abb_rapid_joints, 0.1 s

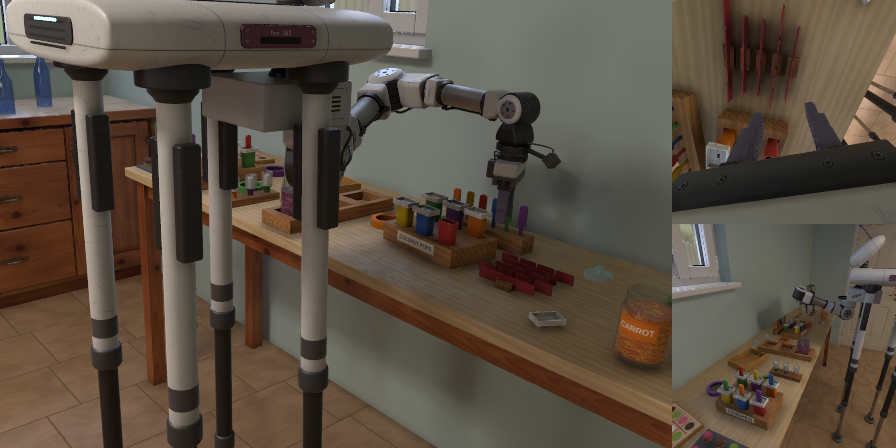R joints -25 109 81 119 69 90 -28, 561 -245 1018, 0 2 -100, -92 -39 -1, 50. Torso joints 638. Base. Camera -589 -966 1407, 65 70 -31, 74 -67 4
MoveAbsJ [-25.2,108.5,80.9,119.3,69.4,89.6,-28.4], vmax, fine, tool0;
g_MoveTo 50.3;
Set_torso [637.5];
Set_base [0.0,0.0,0.0];

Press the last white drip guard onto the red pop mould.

MoveAbsJ [-16.1,109.5,82.3,116.9,68.9,88.3,-41.7], vmax, fine, tool0;
Set_base [-0.1,0.2,0.0];
